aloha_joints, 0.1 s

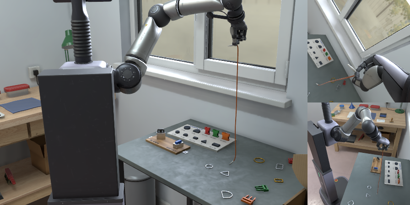R joints 148 23 -124 82 -104 95 94, 123 -583 521, 0 0 -100, 82 -58 0, 0, tips 14 33 91, 16 44 93, 5 38 53, -9 37 47. Torso joints 828. Base. Camera -1234 -214 742, 95 -3 -31, -4 -100 -2
[2.588, 0.395, -2.158, 1.439, -1.816, 1.662, 1.646, 0.00, 0.014, 0.033, 0.091, 0.016, 0.044, 0.093, 0.005, 0.038, 0.053, -0.009, 0.037, 0.047, 0.828, 0.000, 0.000, 0.000]

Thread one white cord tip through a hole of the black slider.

[2.588, 0.395, -2.158, 1.440, -1.816, 1.662, 1.646, 0.01, 0.016, 0.047, 0.083, 0.019, 0.031, 0.083, 0.005, 0.038, 0.053, -0.009, 0.037, 0.047, 0.828, 0.000, 0.000, 0.000]
